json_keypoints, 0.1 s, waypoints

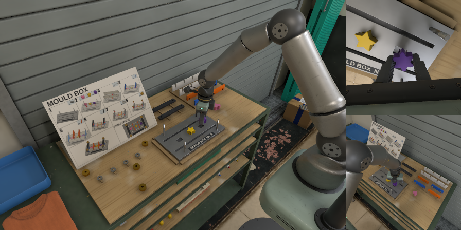R 536 60 74, 0 0 -100, 50 -87 0, 34. Camera -15 710 807, 59 -49 -64, -65 -76 0
{"arm": {"points": [536.2, 59.9, 193.7, 522.7, 83.1, 73.6, 549.7, 36.1, 73.7]}}

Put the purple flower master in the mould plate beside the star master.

{"arm": {"points": [537.0, 66.8, 189.7, 532.0, 75.4, 69.7, 542.0, 58.1, 69.7]}}
